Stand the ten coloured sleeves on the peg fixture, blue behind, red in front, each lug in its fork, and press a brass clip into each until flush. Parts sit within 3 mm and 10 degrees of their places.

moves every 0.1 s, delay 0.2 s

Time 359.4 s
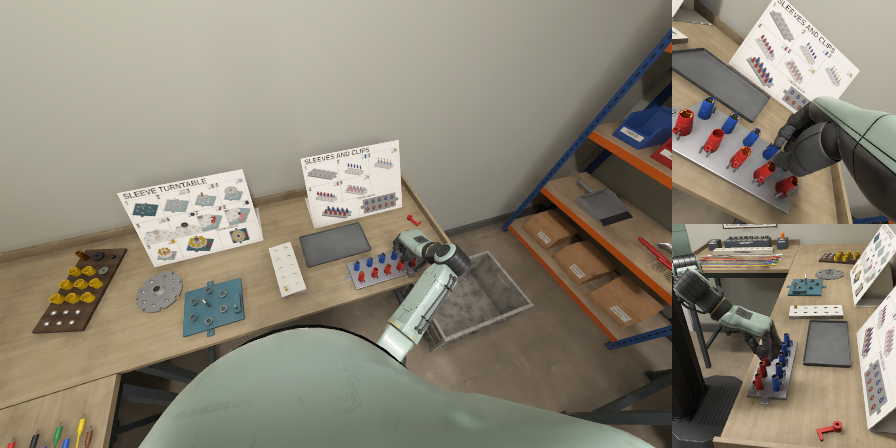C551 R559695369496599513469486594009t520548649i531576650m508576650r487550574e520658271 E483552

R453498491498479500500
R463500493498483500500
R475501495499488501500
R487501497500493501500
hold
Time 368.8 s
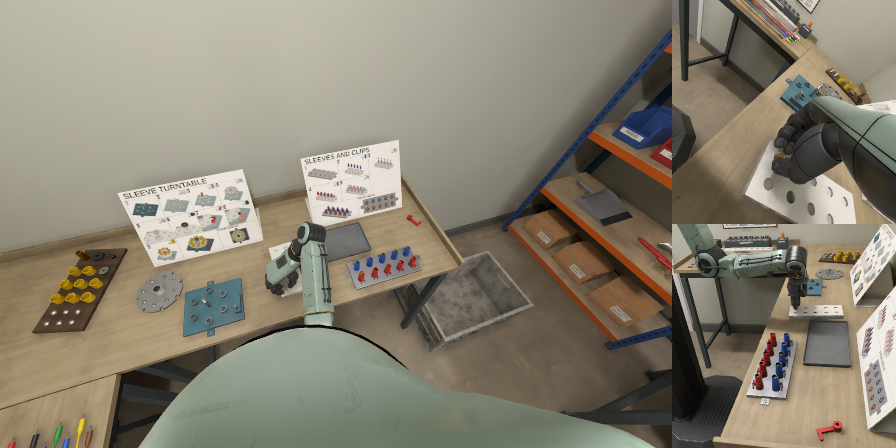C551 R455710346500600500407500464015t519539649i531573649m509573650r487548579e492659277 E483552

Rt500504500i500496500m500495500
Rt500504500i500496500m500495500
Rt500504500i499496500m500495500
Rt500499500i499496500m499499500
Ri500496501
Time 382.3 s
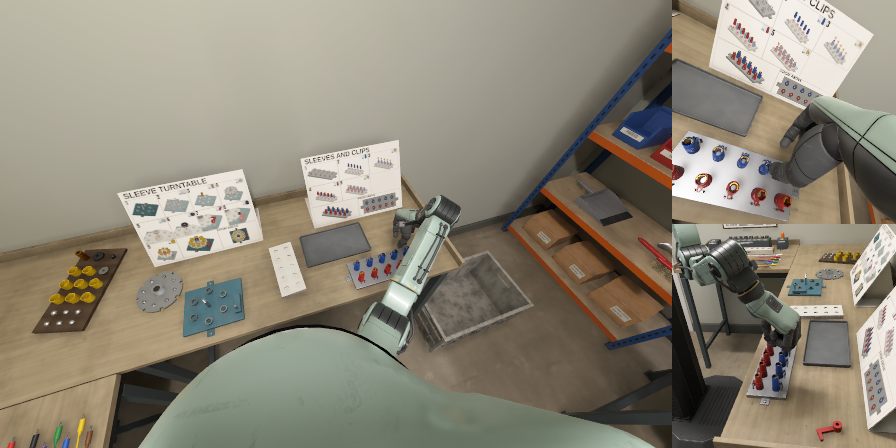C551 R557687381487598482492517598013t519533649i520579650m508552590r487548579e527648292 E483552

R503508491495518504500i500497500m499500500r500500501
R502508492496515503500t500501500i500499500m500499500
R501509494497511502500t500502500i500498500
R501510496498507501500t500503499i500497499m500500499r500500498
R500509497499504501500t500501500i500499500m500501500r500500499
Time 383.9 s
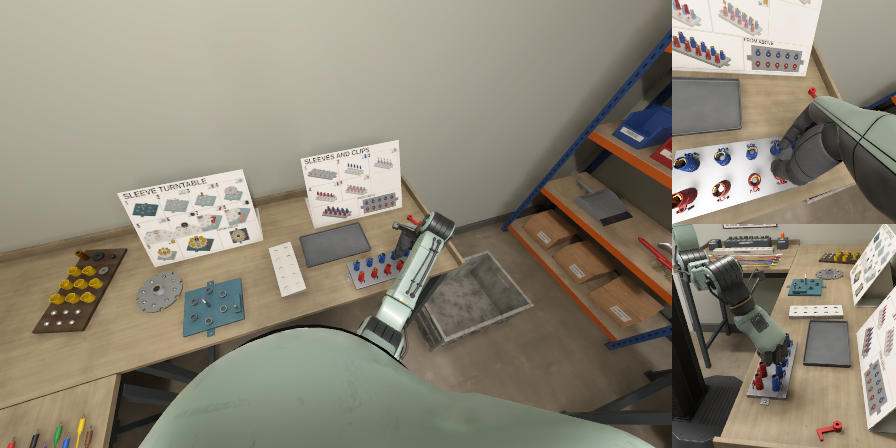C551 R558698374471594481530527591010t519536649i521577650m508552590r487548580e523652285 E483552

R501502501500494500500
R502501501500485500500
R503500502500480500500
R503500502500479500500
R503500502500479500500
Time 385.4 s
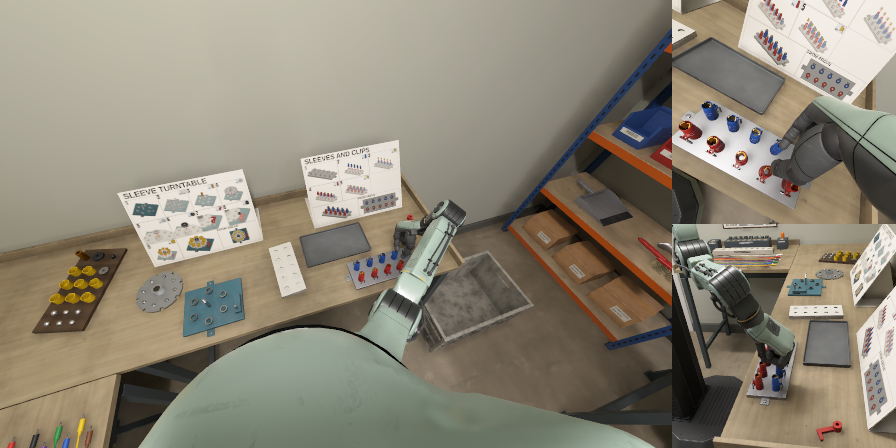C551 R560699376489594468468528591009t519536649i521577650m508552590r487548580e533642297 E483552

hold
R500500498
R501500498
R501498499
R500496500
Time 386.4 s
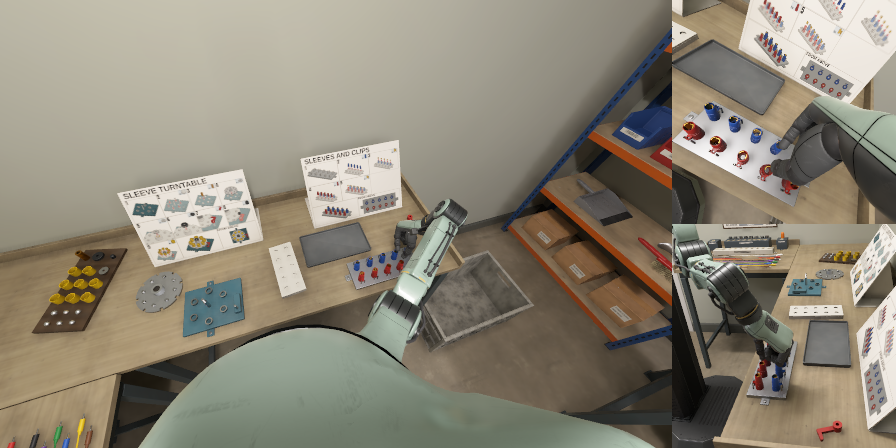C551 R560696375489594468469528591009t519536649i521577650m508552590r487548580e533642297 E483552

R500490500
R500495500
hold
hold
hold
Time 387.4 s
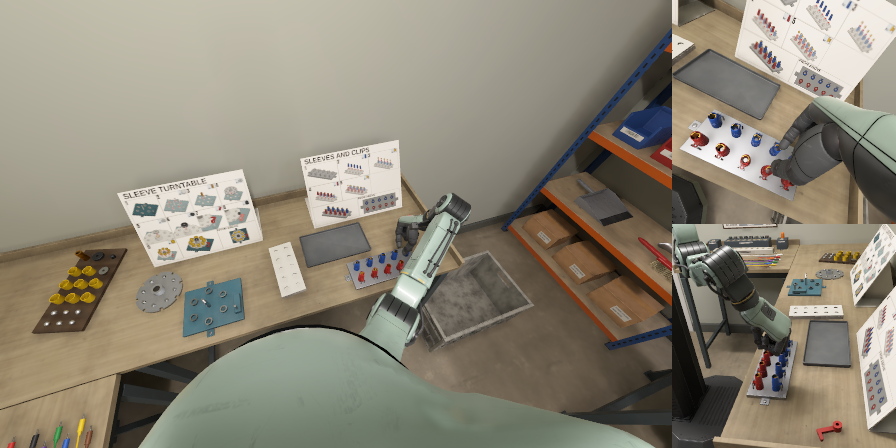C551 R559689373487594469476528593009t519536649i521577650m508552590r487548580e531644295 E483552

R483505475500531500500
R484507476500529501500
R487508479501524502500
R492511487501515501500
R496512494500507500500
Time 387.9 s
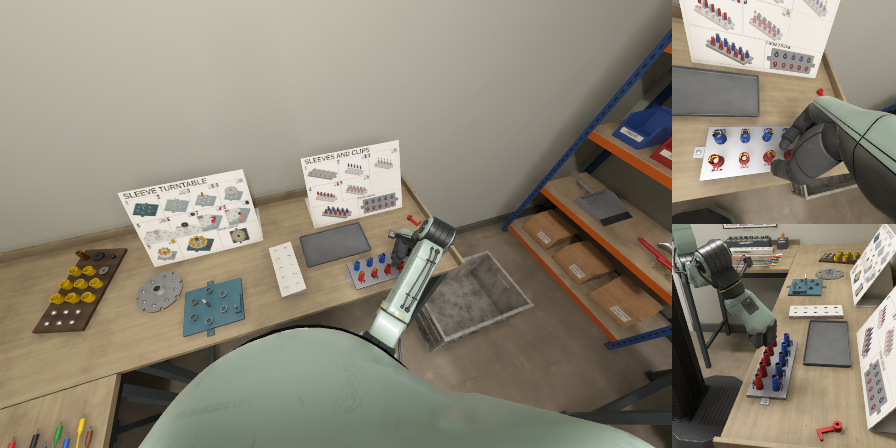C551 R551691362473594480526527593009t519536649i521577650m508552590r487548580e519656278 E483552

R498508499
R500503500
hold
hold
R499504499
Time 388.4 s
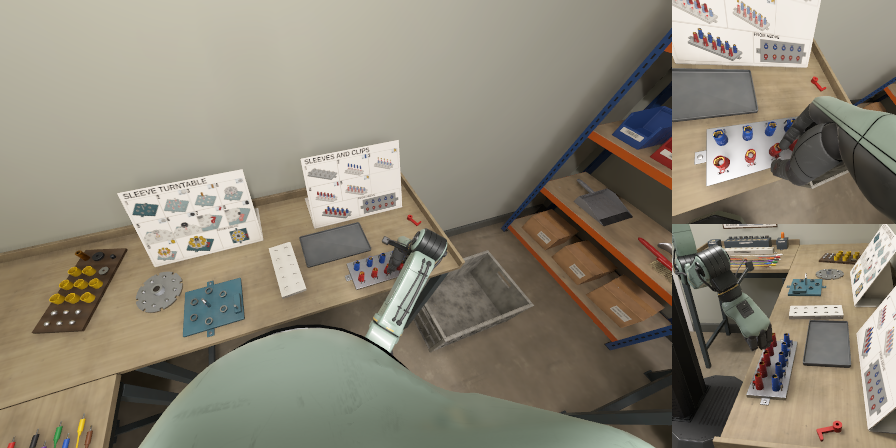C551 R549695359471594483535527590009t519536649i521577650m508552590r487548580e514659271 E483552

R499509499
R500509500
R500507500
R500504500
R500502500500498500500
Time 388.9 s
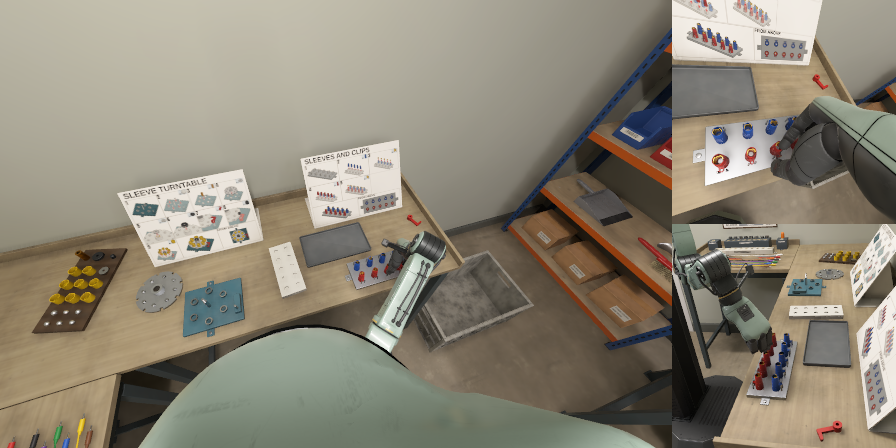C551 R549698359471594483535527590009t519536649i521577650m508552590r487548580e514660271 E483552

R501501500500490500500
R502501501500482500500
R503501502500478500500
R504500503500477501500
R503500503500477501500
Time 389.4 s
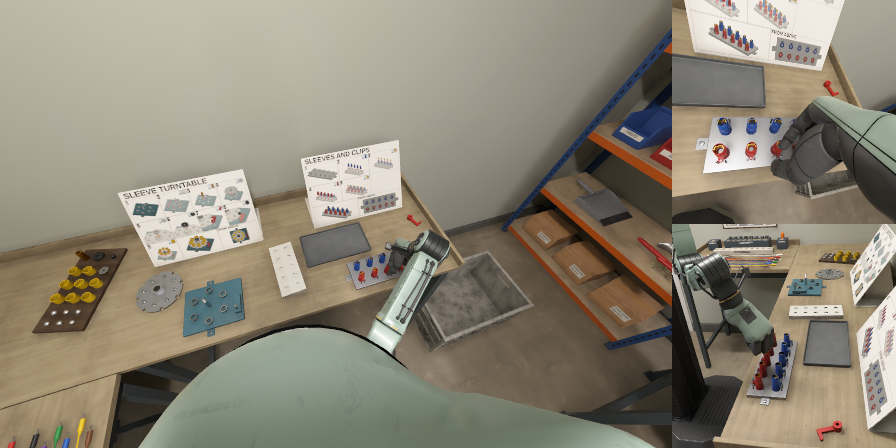C551 R550699359475594478517527595009t519536649i521576650m508552590r487548580e516659273 E483552

R502500503500478500500
R502500502500478500500
R502500502500479500500i500502501
R501500502500487500500
hold
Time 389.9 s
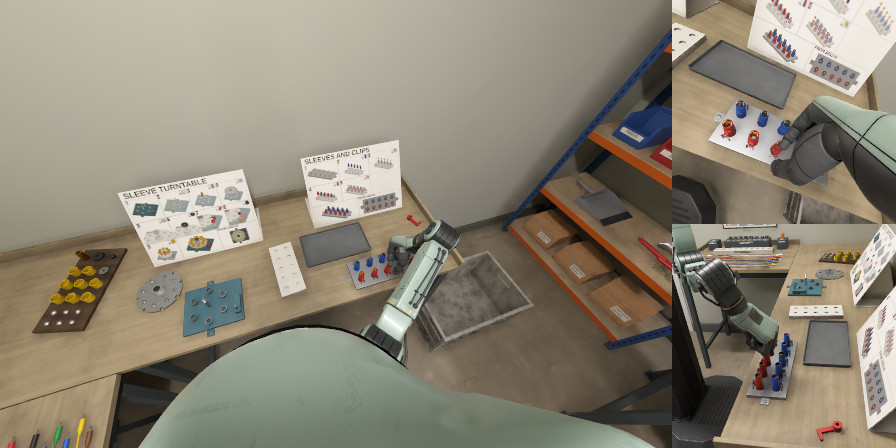C551 R552699360486594469475527593009t519536649i521576650m508552590r487548580e523654281 E483552

Ri499503501
R500501498
Ri499503500
R500501498
R500500498
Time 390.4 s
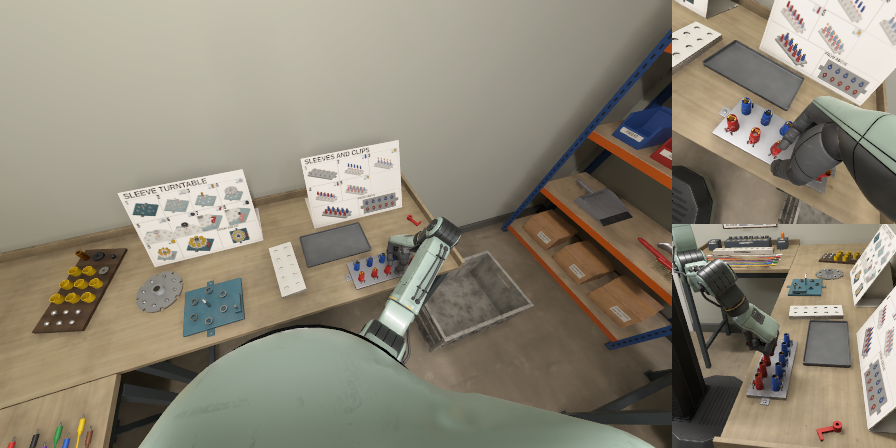C551 R552699360488594468468527591009t519536649i521576651m508552590r487548580e524653283 E483552

R500498499
hold
Ri500499500
hold
hold
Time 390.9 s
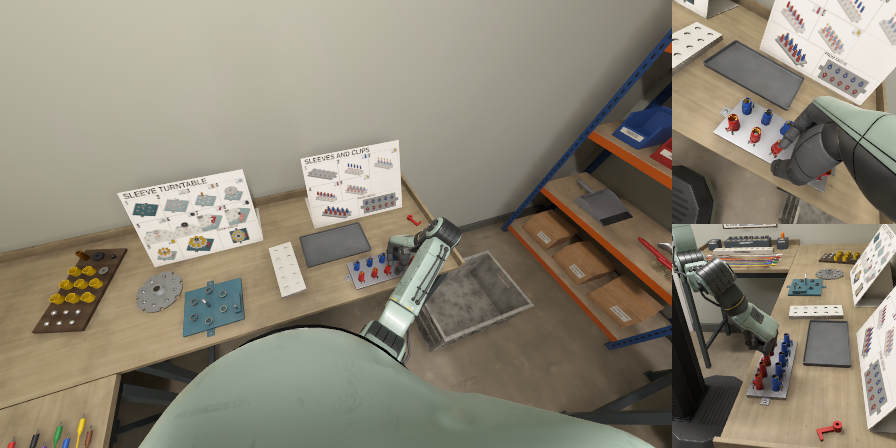C551 R552698359488594468469527591010t519536649i520577650m508553590r487548580e524653283 E483552

R500493500
R499486501500502500500
R497484507500511499500
R494486513499520498500
R491491516499527499500
R490496517500531499500
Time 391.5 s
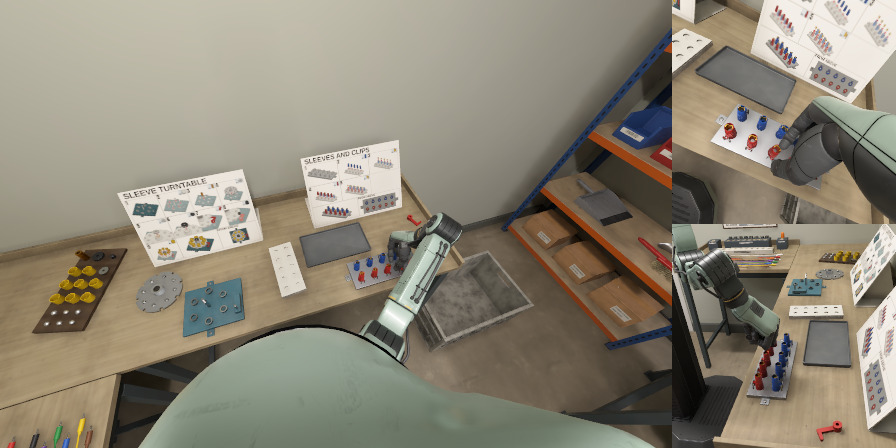C551 R551693362486594469480528594010t519536649i521577650m508552590r487548580e523653283 E483552

R491501515501530500500
R492504512501525501500
R495508507501515501500
R498511504501507501500
R499508501
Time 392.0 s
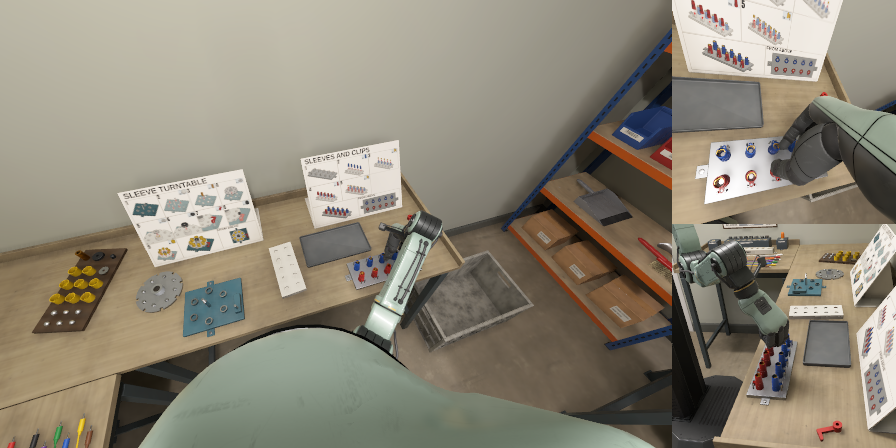C551 R546692370472594480528528592010t519536649i521577650m508552590r487548580e518656281 E483552

hold
hold
R500504499
R501509499
R501509500
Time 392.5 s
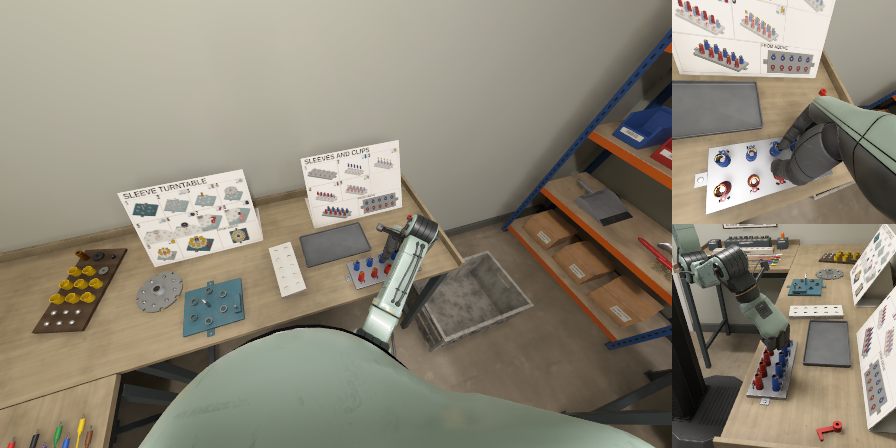C551 R545695371471594482531527591010t519536649i521577650m508552590r487548580e516656280 E483552

R500506500
R500504500
R500503500500499499500
R501501500500491499500
R502501501500483500500
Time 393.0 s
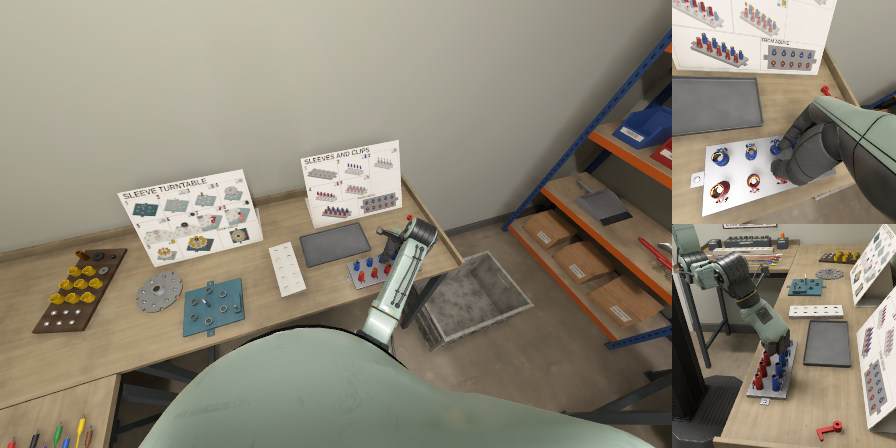C551 R546699370471594481530527591009t519536649i521576650m508552590r487548580e516657279 E483552

R503501502500479501500
R503500503500478500500
R502500503500479500500
R502500502500479500500i500502500
R502500503500479500500
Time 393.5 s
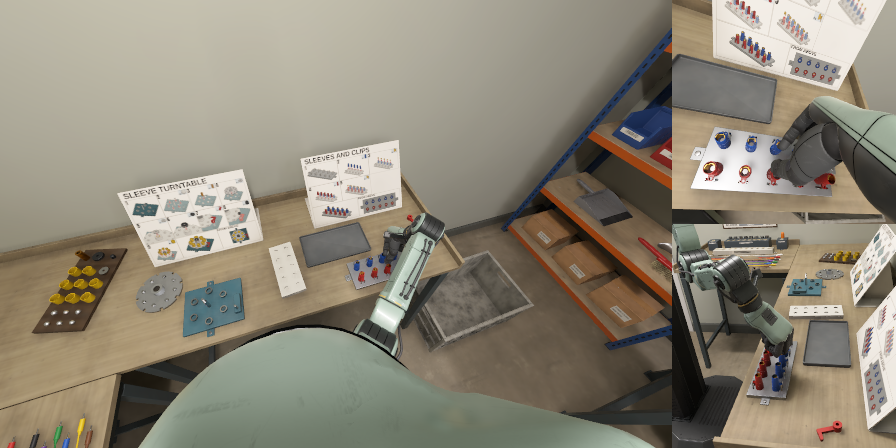C551 R547699371479594473498527596009t519536649i521575650m508552590r487548580e520654284 E483552

R501500503500480500500i500502500
R501500502500488500500
R501500500500496500500i499502501
Ri499502501
R500500498
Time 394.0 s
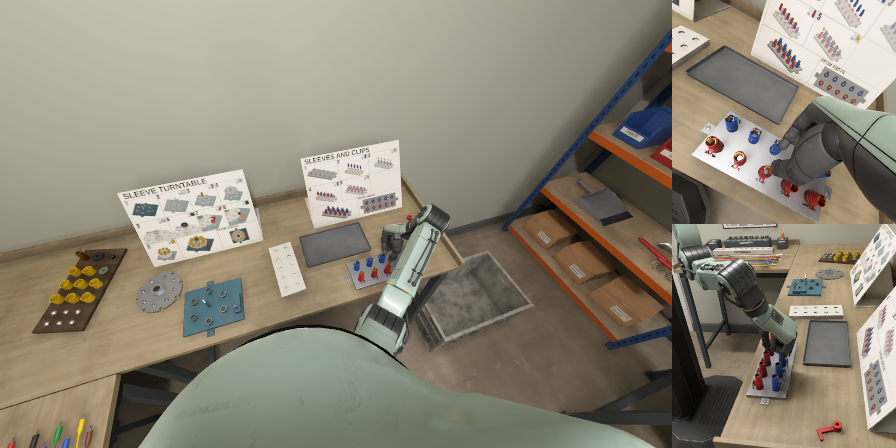C551 R548699372489594468469527591009t519536649i521576650m508552590r487548580e525649291 E483552

R500501498
R500501499
R500500499
R500499499
hold
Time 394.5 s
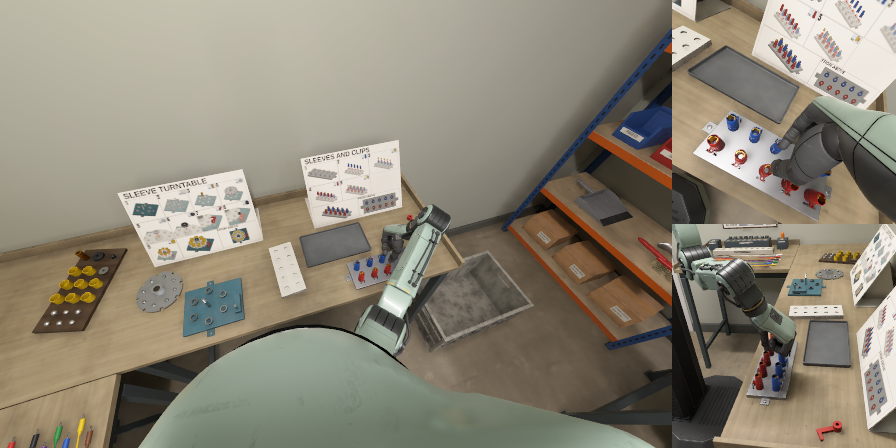C551 R548699371489594468468527591009t519536649i521577650m508552590r487548580e525649291 E483552

R500499500
Ri500499500
hold
R499498500
R498493499500499500500
R496487497501496498500
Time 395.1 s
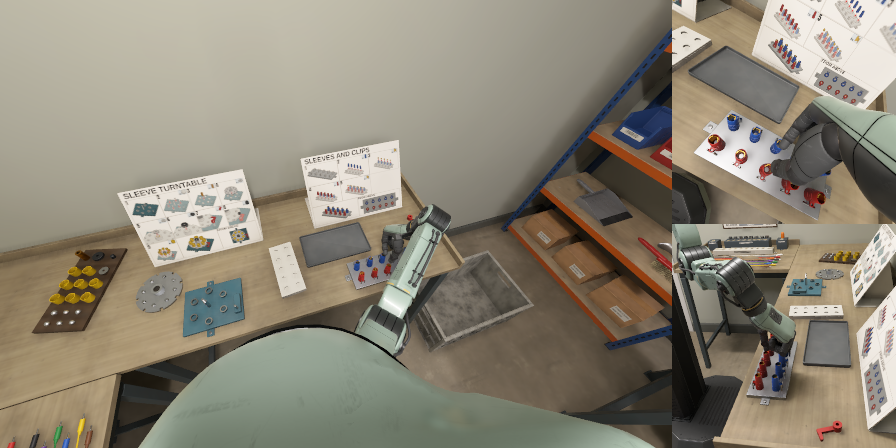C551 R548698371489594468469527591010t519536649i520577651m508552590r487548580e525649291 E483552

R486486489504488494500
R474489480508480490500
R466493472509474488500
R462496468510471486500
R464499470509471486500
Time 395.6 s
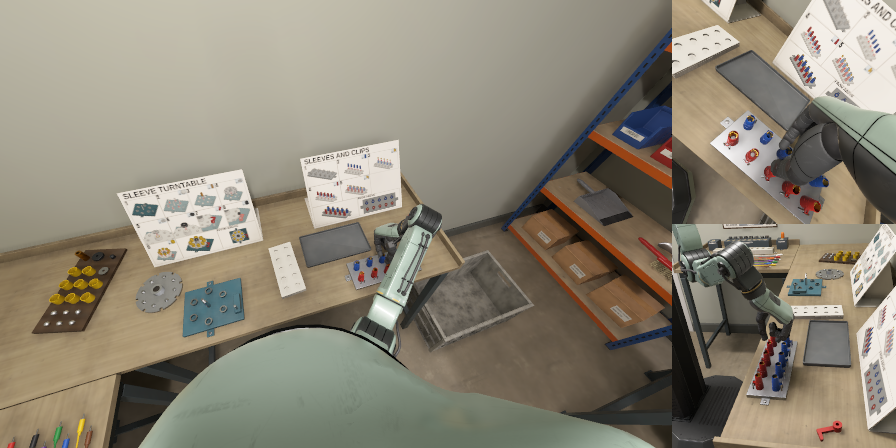C551 R541692365506597476452524584009t519536649i521577651m508552590r487548580e519653285 E483552

R469502472508474487500
R479507480505482491500
R489511489502490496500
R496508496501496499500
R499504499500499500500
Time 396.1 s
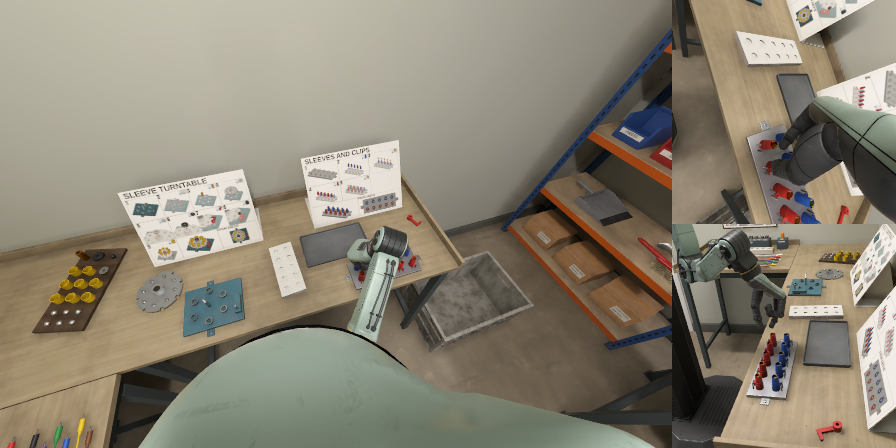C551 R527693353534594499425527560009t519536649i521577651m508552590r487548580e505662266 E483552

hold
hold
R500503500
R500507499
R500508499
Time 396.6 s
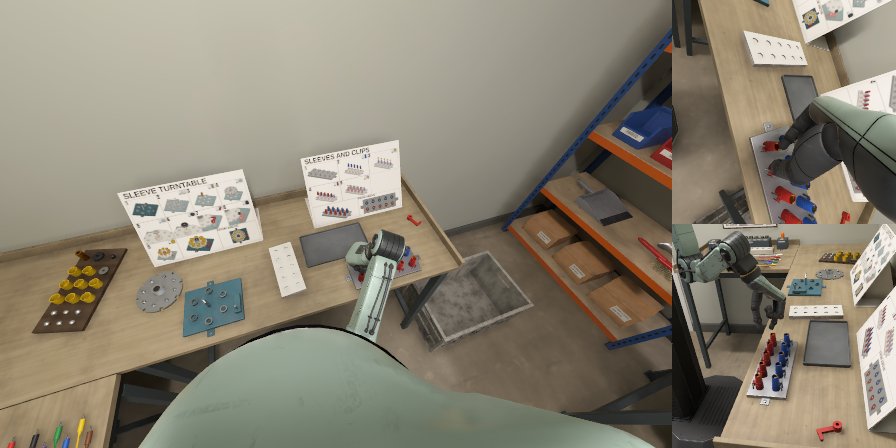C551 R526695352534594500424527559009t519536649i521577651m508552590r487548580e504663263 E483552

R500506500
R500504500
R500503500500502500500
R499502500500509500500
R497500499500516500500
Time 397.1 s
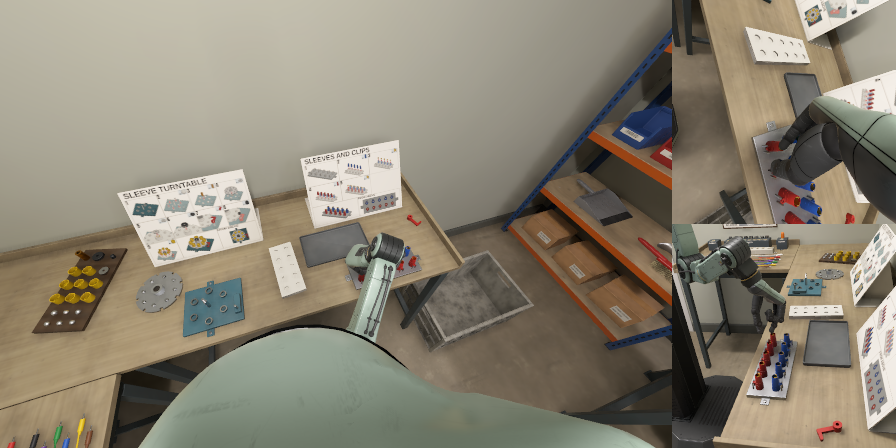C551 R526698352534594500424527559009t519536649i521577651m508552590r487548580e503663262 E483552

R496500499500520500500
R497500500500521500500
R497499501500521499500
R497500501500520499500
R497500501501520500500
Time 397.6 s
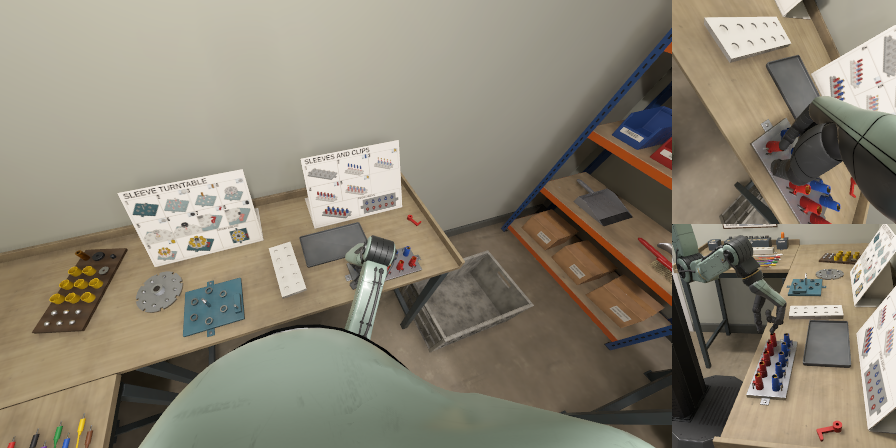C551 R525699351532594489448528581009t519536649i521577651m508552590r487548580e501663260 E483552

R497500501501519500500
R498500501500511500500
R499500500500504500500
hold
R501500499
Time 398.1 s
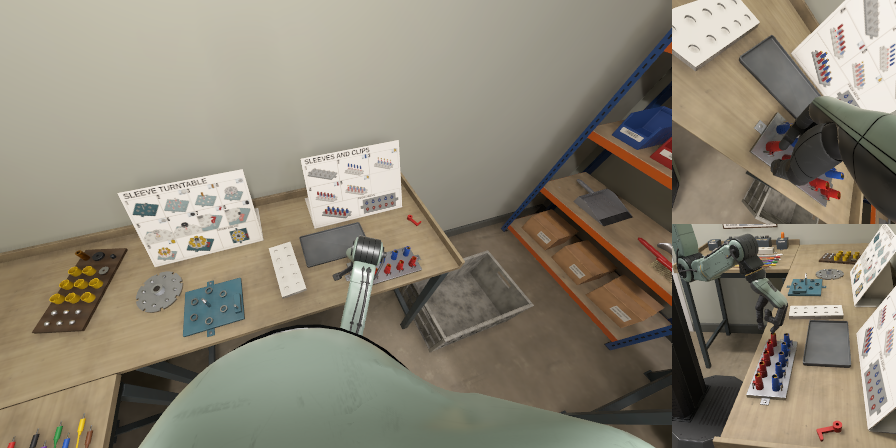C551 R523699351528594480474528593009t519536649i521576651m508552590r487548580e500664258 E483552

hold
R501499498
R500498499
R500498500
R500498500
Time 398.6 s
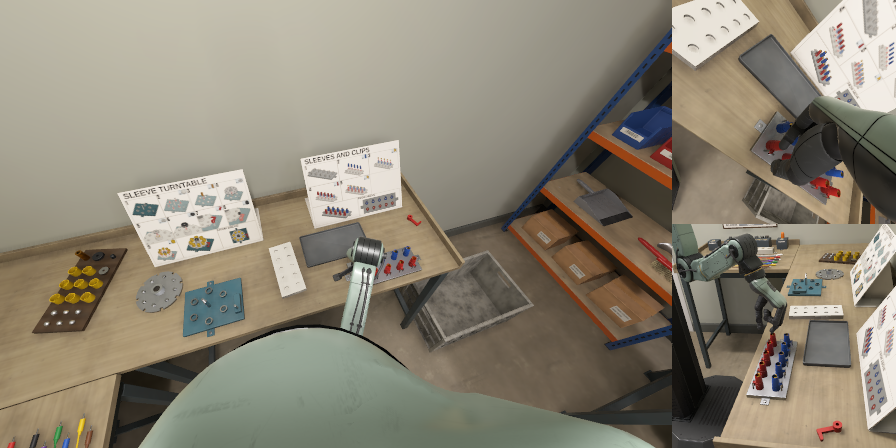C551 R524698351528594480474527593009t519536649i521576651m508552590r487548580e500664257 E483552

hold
hold
hold
R502492501500499500500
R508484503499496500500
R525484509498489501500
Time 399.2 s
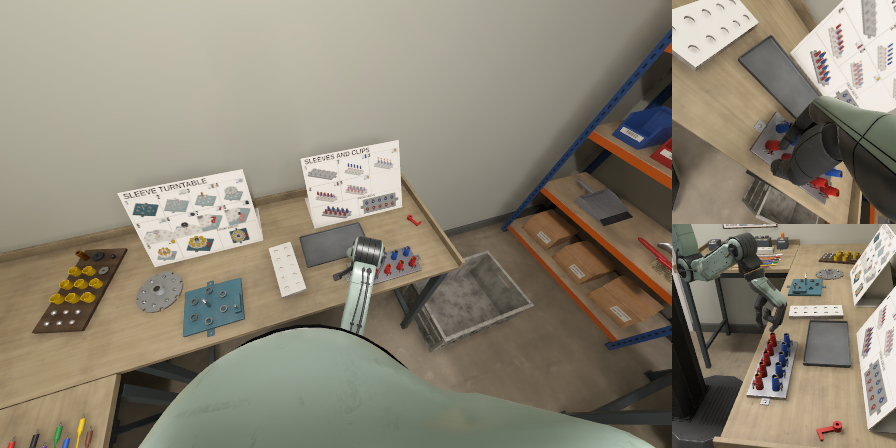C551 R524698351528594480474527593009t519536649i521576651m508552590r487548580e500664258 E483552

R542488515497481502500
R552493518497475501500
R556497518499472501500
R554500516501472501500
R551501513503473500500
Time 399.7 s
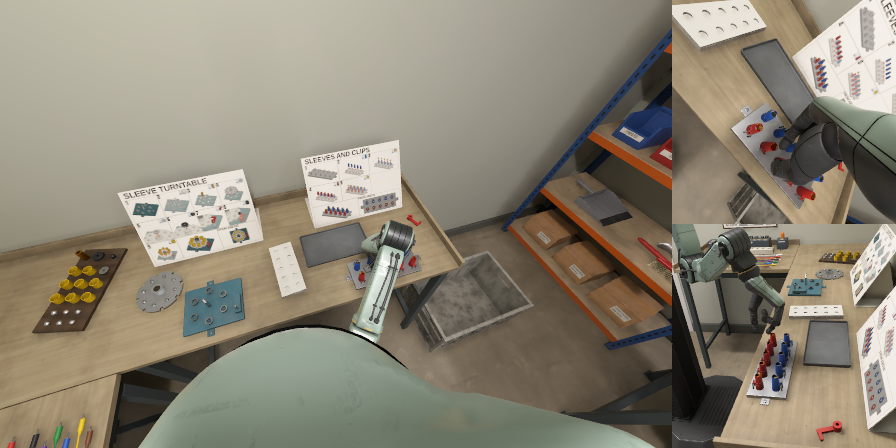C551 R540691357531594485450530581009t519536649i521576651m508552590r487548580e509660271 E483552

R538506509503480499500
R522511505503488499500
R509510502
hold
R499500500500500499500
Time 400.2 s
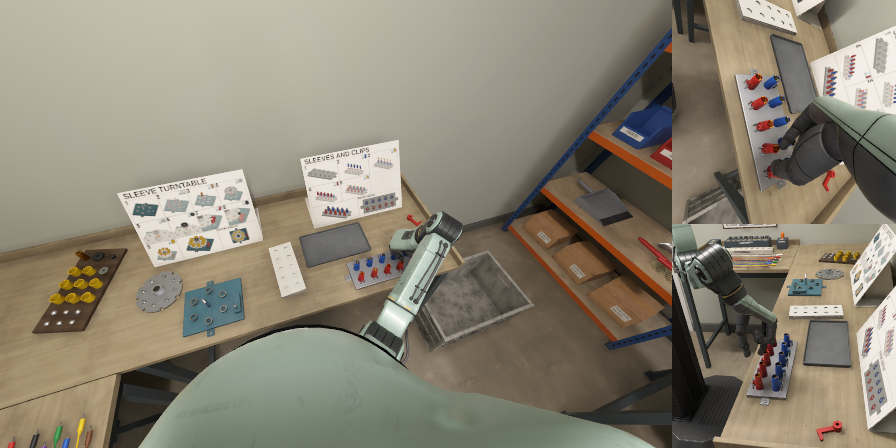C551 R563694364533594502421527555009t519536649i521576651m508552590r487548580e523653283 E483552

R499500500
hold
R500503500500504500500
R499506499500510500500
R498507499500509500500
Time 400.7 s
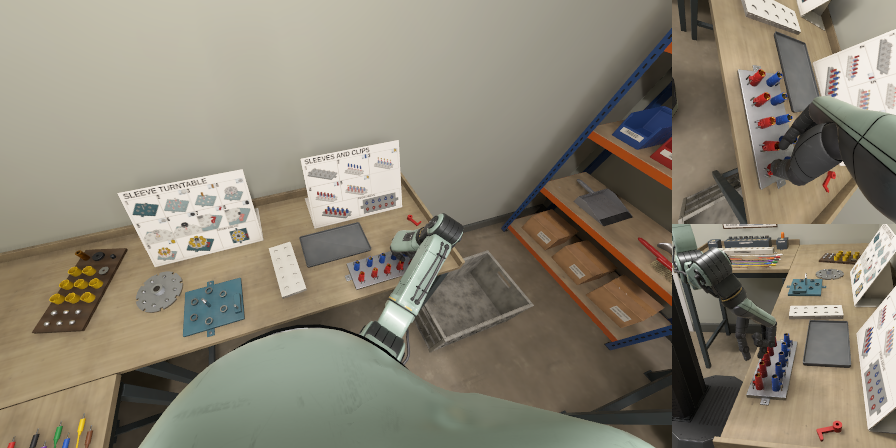C551 R564695364534594503420527554009t519536649i521576651m508552590r487548580e523653283 E483552

R499506499500504499500
R500505500
R500503500
R499502500500506500500
R498500500500514500500
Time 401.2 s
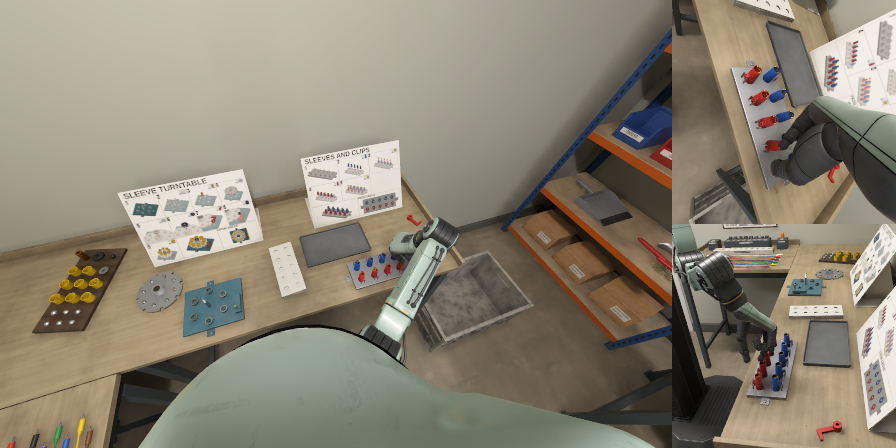C551 R564698363535594499427528562009t519536649i521576651m508552590r487548580e522655281 E483552

R497500500500518500500
R497500500501519500500
R496500500501519500500
R497499500500519500500
R497500501500519500500
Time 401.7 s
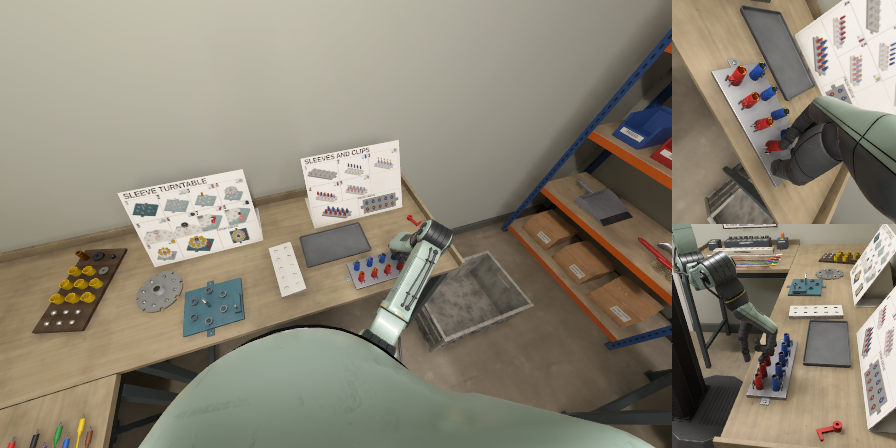C551 R563699363533594490445528579009t519536649i521576651m508552590r487548580e519656278 E483552

R497500501500519500500
R498500501500513500500
R499500500500505499500
hold
R501500499
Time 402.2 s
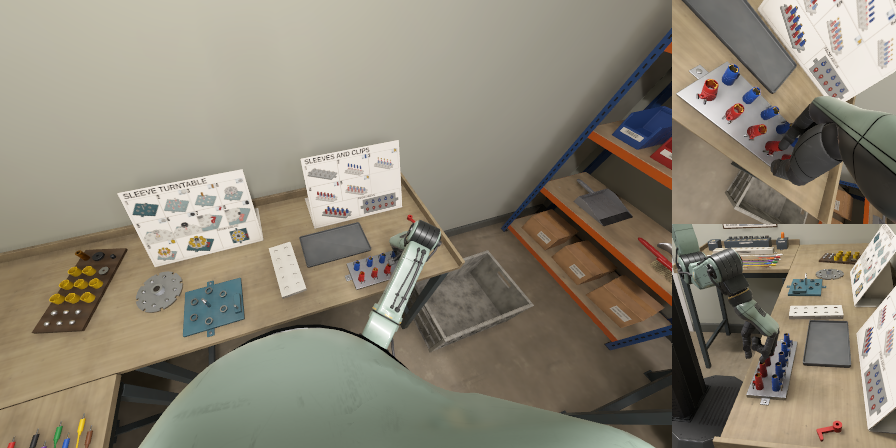C551 R561699363527594480474527593009t519536649i521576651m508552590r487548580e516657277 E483552

R501500499
R501500498
R500499498
R500497499
hold
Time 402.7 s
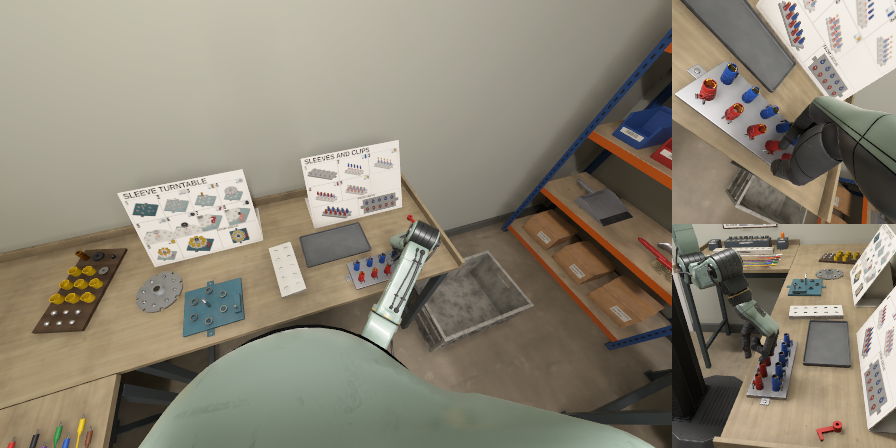C551 R561699362528594480474528593009t519536649i521576651m508552590r487548580e515658276 E483552

hold
hold
R499491500500502501500
R498483500501505503500
R494483499503514508500
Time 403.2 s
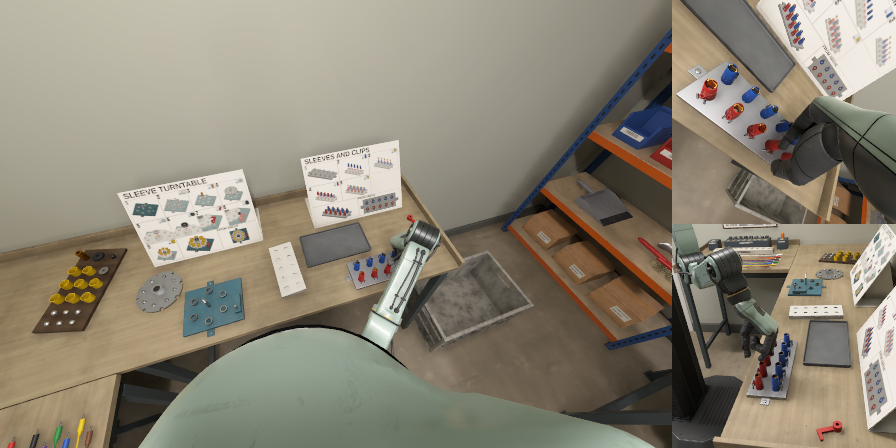C551 R561698362528594480474528593009t519536649i521576651m508552590r487548580e515658276 E483552

R489487497503524513500
R486491496503531516500
R485496495502534518500
R486501495500532518500
R488505496499528517500
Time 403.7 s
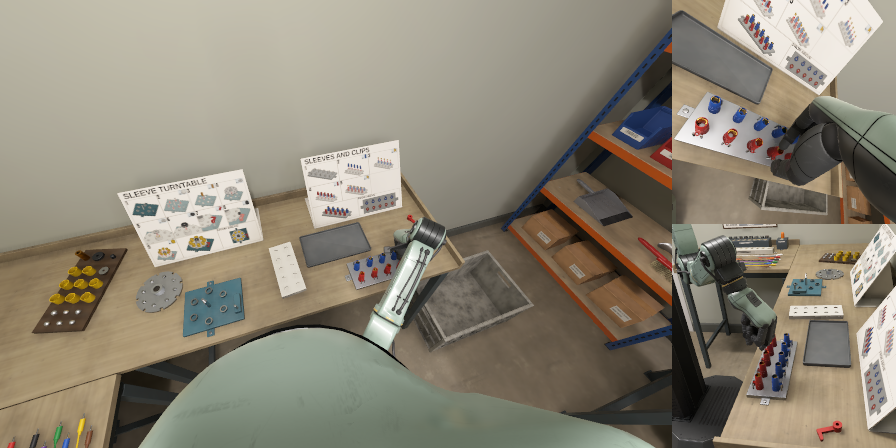C551 R556691361504598479503521598009t519536649i521576651m508552590r487548580e515658275 E483552

R492510497499520512500
R495513498499511506500
R498509499500504502500
R499504500500501501500
hold
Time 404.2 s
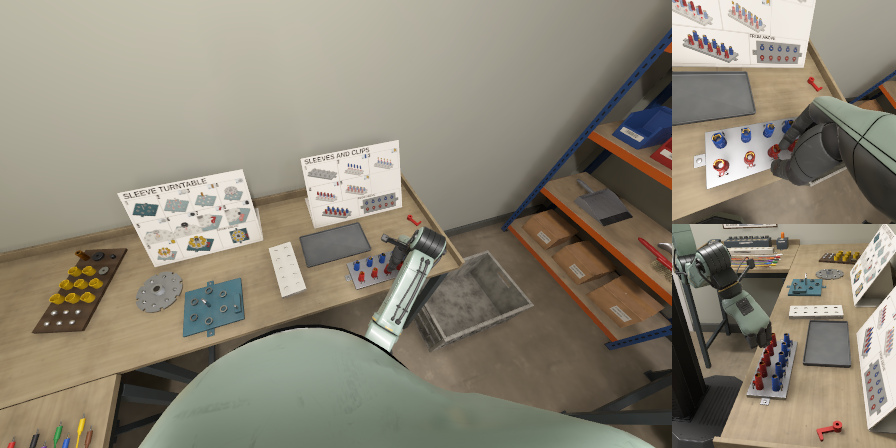C551 R549694359470594484539527588009t519536649i521576651m508552590r487548580e514659271 E483552

hold
R500503499
R500507499
R500508499
R500506499
